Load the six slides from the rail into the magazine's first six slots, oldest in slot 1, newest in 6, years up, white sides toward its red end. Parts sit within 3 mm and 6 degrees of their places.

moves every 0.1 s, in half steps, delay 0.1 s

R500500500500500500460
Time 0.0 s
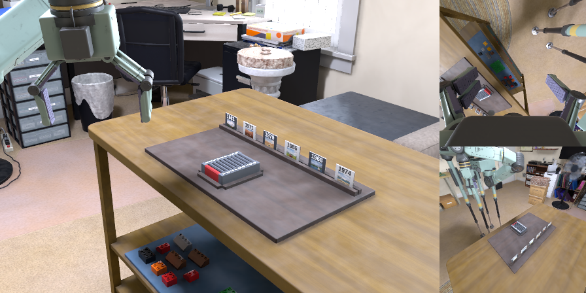C524 R457554404505600506400505494120e436517485

R502500501500498500460
R503502504500498500460
R509504513502492496460
R519508525501482494460
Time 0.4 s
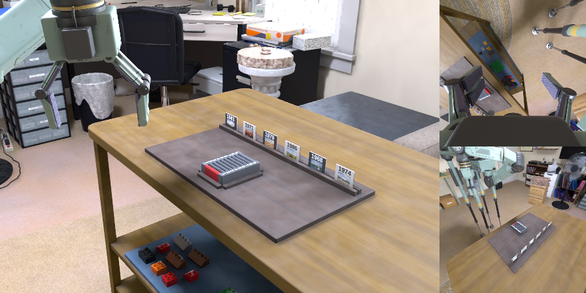C524 R458554404505600506400506492104e436517485

R535516542503468490460
R548524560503456486468
R562528578503446481500e449502539
R574532593503440477500e442502540
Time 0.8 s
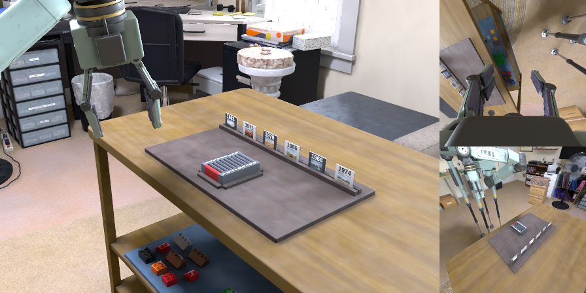C524 R466558415512599510407514466067e430517490

R581536601500436473500e445508537
R582538604498438472500e453514535
R585538608496436471500e458516530
R584538605495438470500e470528528
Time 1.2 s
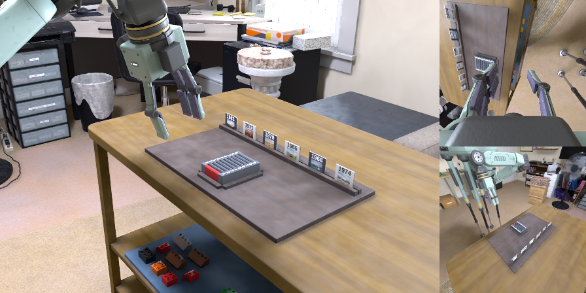C524 R486567440524595519442530424058e417520500

R587538608491438469500e486558533
R587538608490440466500e494564530
R587540608488440465500e490552524
R585538603488442465500e494544517
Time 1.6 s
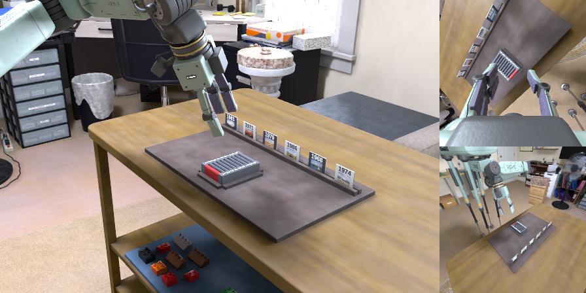C524 R502575461534590526484532407058e415529505

R586538606485442463500e497548514
R583538602483444462500e500552513
R576534594483446462500e504552511
R568530583485452463500e508548506
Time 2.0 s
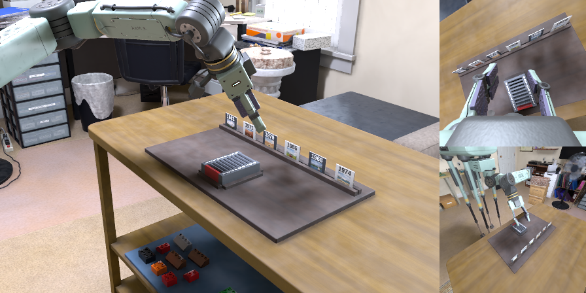C524 R521584486545583533537517409058e414542509

R553524565487462469500e507540504
R538516544489474477500
R525510526492482485500
R512504513
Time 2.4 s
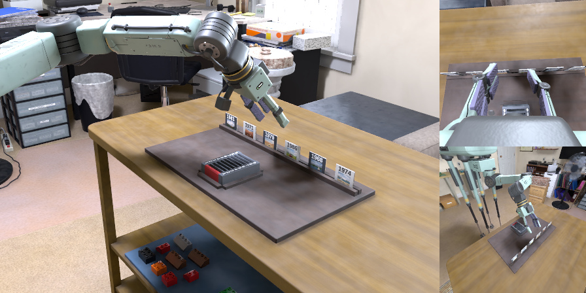C524 R530588497551577537557502418058e415548509

R504502504499496497500
hold
hold
hold
R504500496500502500500
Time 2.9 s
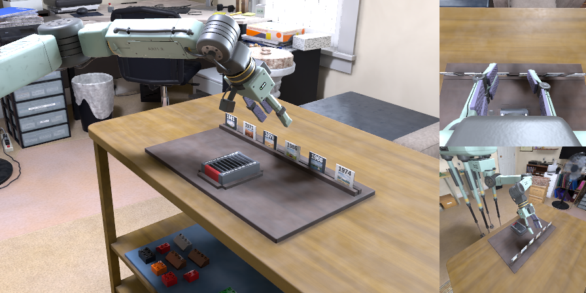C524 R531588498551577538559500420058e416550509

R512502490499504502500
R529508474498508504500
R547512459497512505500e550500476
R564516445496518509500e561500468
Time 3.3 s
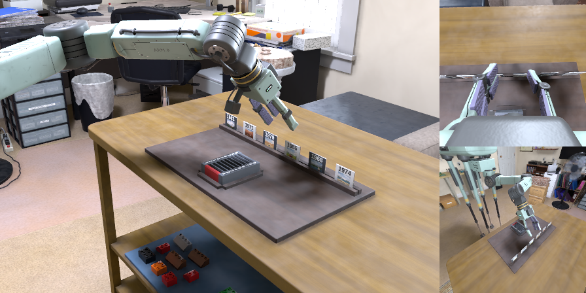C524 R535589494552578535556500417058e419551508

R574518437495520511500e573506458
R568518440496518509500e569506456
R556516450495516506500
R536508469496510503500
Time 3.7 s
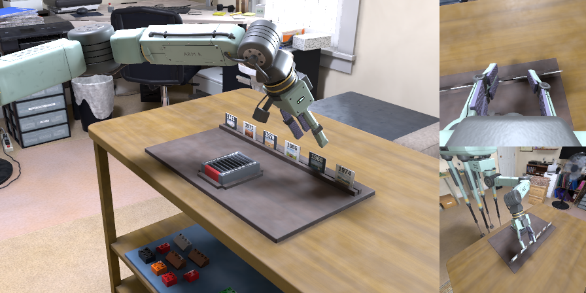C524 R550593482550583525544501410058e434551499

R516504486500506500500
R504502496
hold
hold
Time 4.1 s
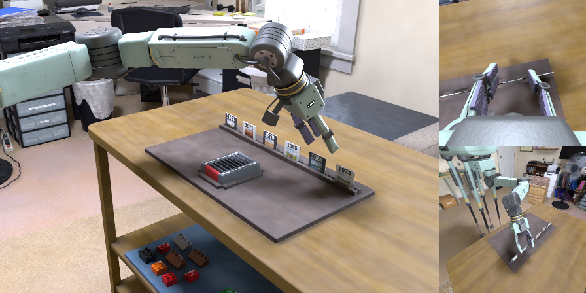C524 R554594478550584522540500408058e439552496

hold
R500506500
R500512500
R498522499
R498526499
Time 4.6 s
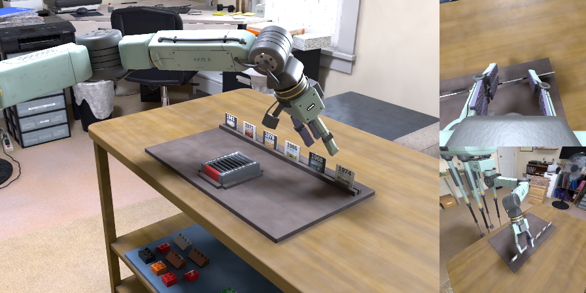C524 R554596479550584522540500408058e439553496

R500526500
R500520500
R500512500
hold
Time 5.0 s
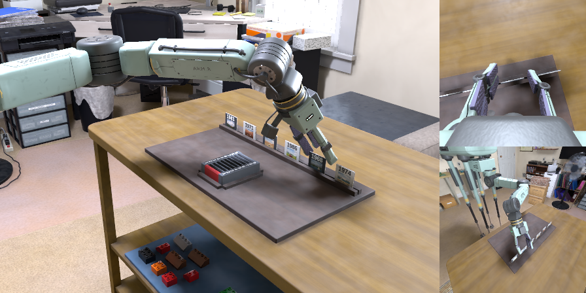C524 R554601478550584522540500408058e438556497

R500502500
R500500500499500502484
hold
hold
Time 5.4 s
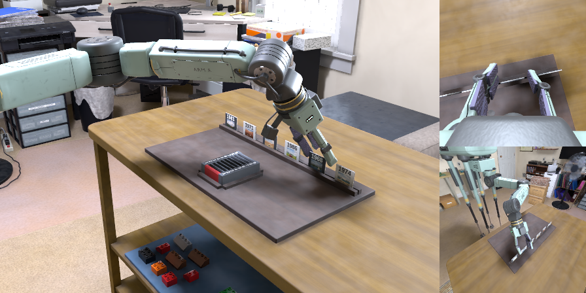C524 R554601478550584522540500408057e439557496

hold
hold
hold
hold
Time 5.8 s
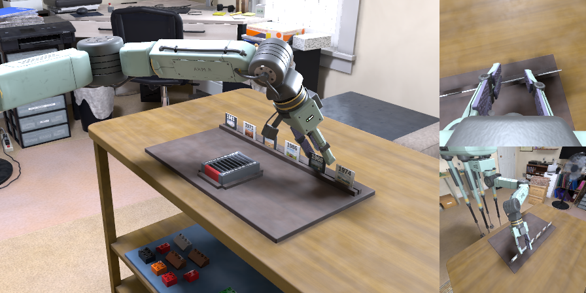C524 R554601478550584522540500408045e439557496

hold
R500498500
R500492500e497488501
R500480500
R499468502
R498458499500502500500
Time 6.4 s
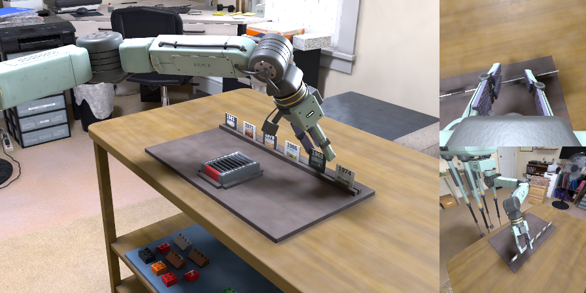C524 R553598478550584522540500408045e439555496

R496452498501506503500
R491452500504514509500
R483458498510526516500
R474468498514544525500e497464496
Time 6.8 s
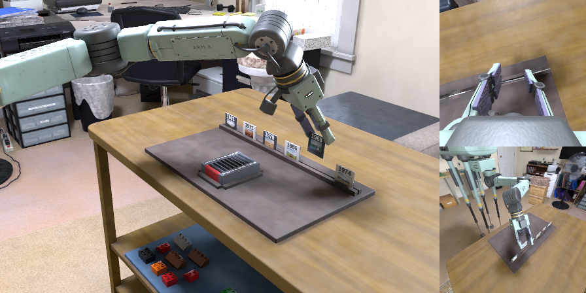C524 R552588478547586520532504406045e439550496

R463482497516558530500e496468498
R454492497516568535500
R448498496517578538500
R445500495513586536500
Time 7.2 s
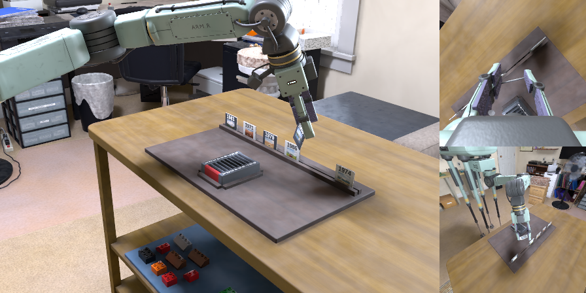C524 R543584477534593512485518403045e438544496

R442502495507588535500e494496504
R442502495504586533500e497496501
R442502495500588531500e497500501
R442502495494588526500e498506504
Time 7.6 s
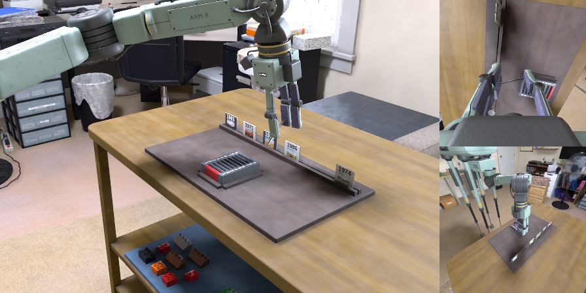C524 R529585476511599500419509441045e437543496

R444502496490588524500e496504503
R444500496487588522500e496490500
R442500495480590521500e492470498
R440500495475590519500e489466499
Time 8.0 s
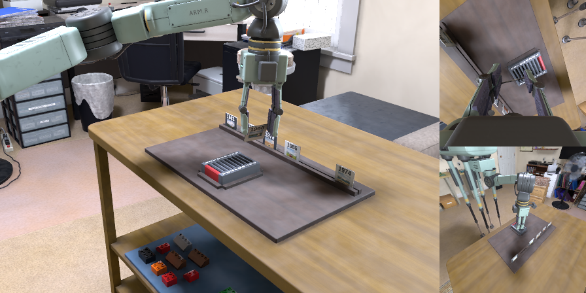C524 R518585475493599490400493496045e436543497

R442498495472586515500e491474500
R444500496467584512500e493482501
R445502497463584511500e496488500
R453506496462576508500e499490497
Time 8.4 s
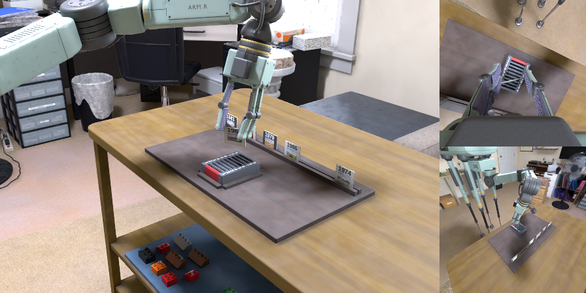C524 R505585474472594478420490560045e433537497

R462510496463564506500e499496497
R470510498471550504500e500502500
R479508498479536503500e502508501
R487506498486520502500e502508501
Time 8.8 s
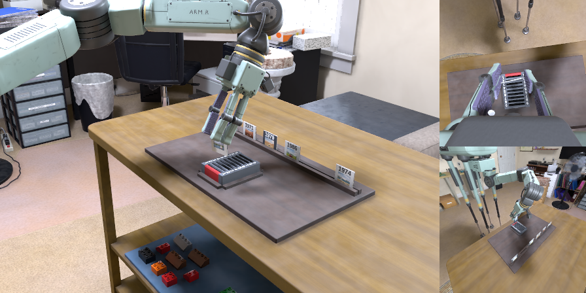C524 R497587473458586472454506589045e433536497

R496506498493508501500e500504500
hold
R500500500
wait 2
R500506500500502500500
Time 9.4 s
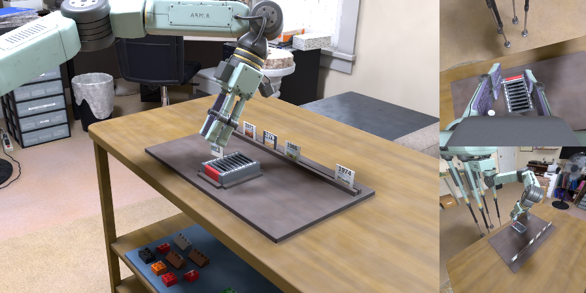C524 R496587473456585471460511591045e433537497

R498512499
R498518499
R500520500499500502500
R500520500
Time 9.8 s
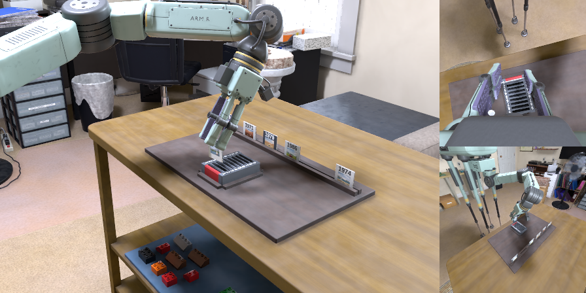C524 R496590473455585471461511591045e433538498

R500518500
R499512502
R499510502
R499510502
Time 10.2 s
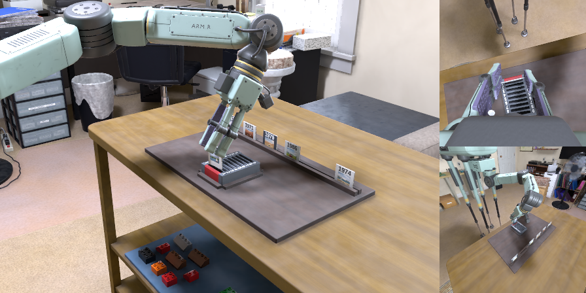C524 R496593473455584471461511591045e434541498

R499510502
R500510500504500502500
R502512496509500504500
R505516494512500508500e518490482
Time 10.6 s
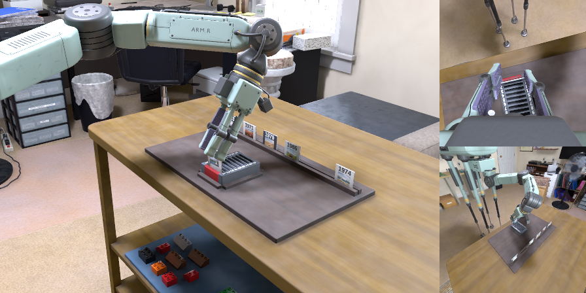C524 R496596473454584472460509591045e435542498

R505516494510500507500e521488481
R502514496506500505500e513490487
R500512500e506490492
R500508500
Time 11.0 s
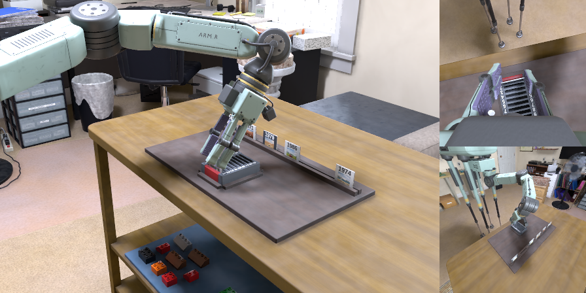C524 R497599472450583477460501592045e438540495

R501504498
hold
hold
R500502500500500500513
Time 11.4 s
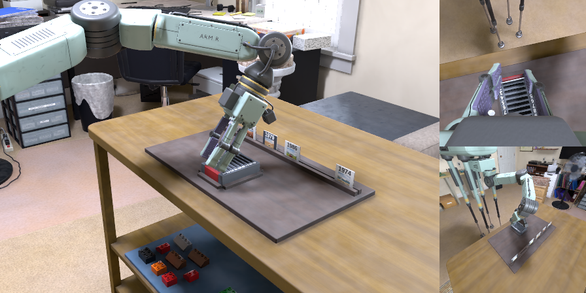C524 R497600472450583477460501592045e438540494

hold
hold
hold
hold
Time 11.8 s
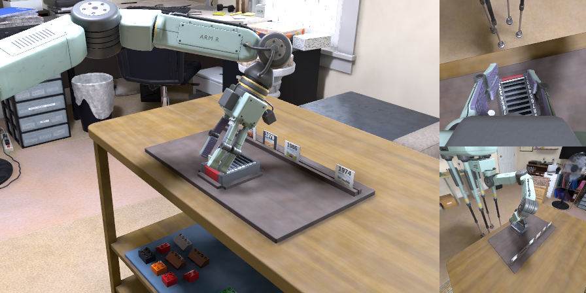C524 R497601472450583477460501592058e438540494

hold
hold
hold
hold
